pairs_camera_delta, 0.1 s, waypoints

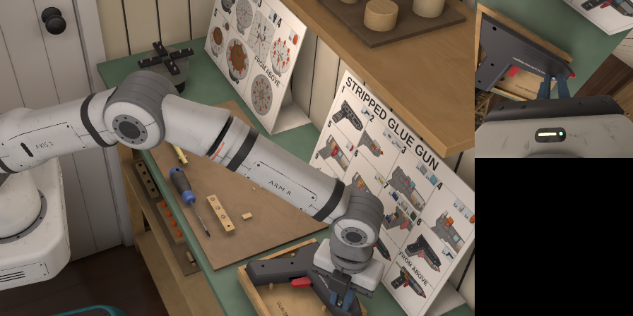R 187 255 1115, 0 72 69, 86 35 -36, 13. Base. Camera 1035, 0 -72 -69

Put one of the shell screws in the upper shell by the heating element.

position x=+0 y=+0 z=-1 rotation rx=+0.0 ry=-30.3 rz=-29.2 | base forward=-1 left=+0 turn_left=+0.0
